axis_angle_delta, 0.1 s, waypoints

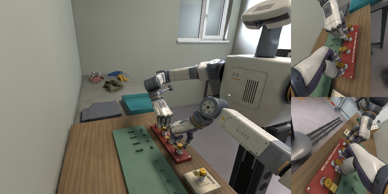R 430 -133 60, 0 0 -100, -12 99 0, 12, tips 14 28 124, 15 66 125, 7 44 68, -10 41 60, -22 39 55. L 431 8 61, 1 0 -100, -60 80 0, 13, tips 15 -27 124, 15 -67 125, 7 -43 73, -10 -40 65, -21 -39 59. Base. Camera 740 439 457, -32 -88 -35, -94 34 0

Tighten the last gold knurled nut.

right position: 0.0 0.0 0.0; rotation: -0.43 0.31 -0.85 0.1; gripper: 1.2; thumb: 0.1 0.2 0.0; index: 0.0 -0.3 0.0; middle: -0.1 0.0 0.4; ring: 0.0 -0.1 0.4; little: 0.1 0.0 0.4
left position: 0.0 0.0 0.0; rotation: 0.00 -0.02 -1.00 0.8; gripper: 1.1; thumb: 0.0 -0.3 0.0; index: 0.0 0.2 0.0; middle: 0.0 0.0 0.0; ring: 0.0 0.0 0.0; little: 0.0 0.0 0.0
